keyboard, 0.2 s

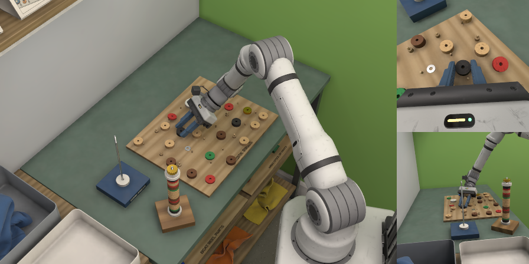R -53 1346 1173, -70 65 -30, -40 -1 92, 31. Base. Camera 2175, 0 76 65, 100 0 0

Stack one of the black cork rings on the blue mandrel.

> r6 x31
